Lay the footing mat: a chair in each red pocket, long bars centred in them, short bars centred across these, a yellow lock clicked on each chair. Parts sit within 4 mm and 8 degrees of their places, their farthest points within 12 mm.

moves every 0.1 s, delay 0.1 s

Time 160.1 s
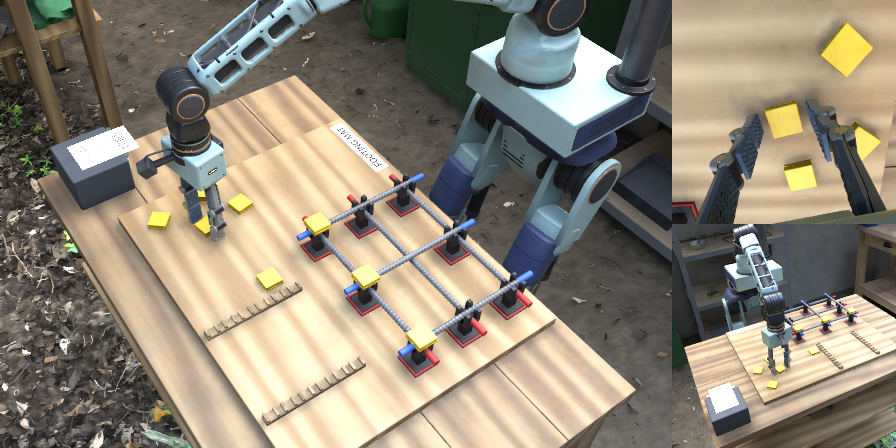C547 R443751482501600499427501569052e514647521

R500500500500500500460
R500500500500500500465
hold
hold
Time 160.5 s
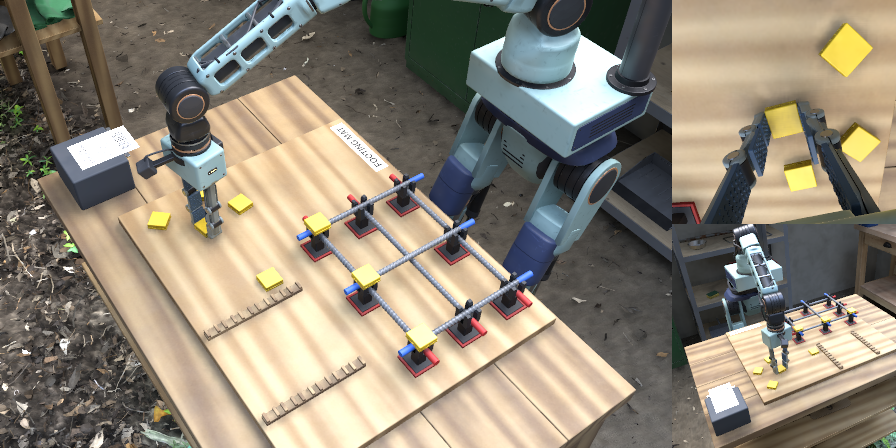C547 R443751482501600499427501569033e514648521

R500499500
R500497500
R500492500
R502486500
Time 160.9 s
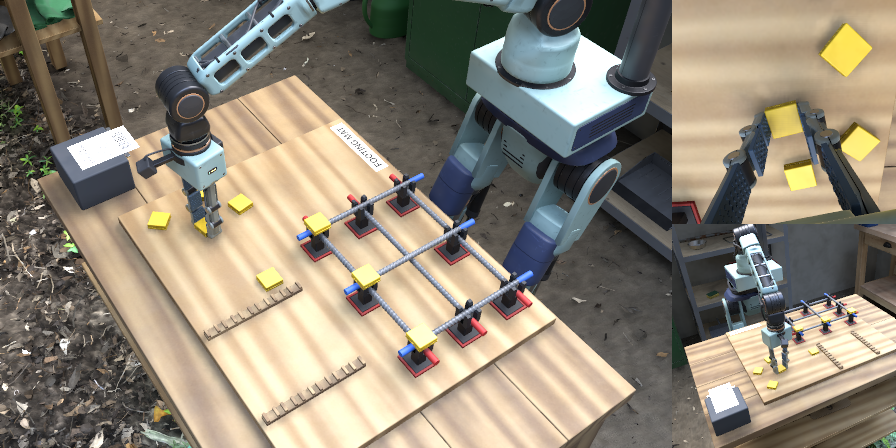C547 R443750482501600499427501569033e514647521

R510475499e507479506
R520466498
R533465496500501500500
R544474494500502499500
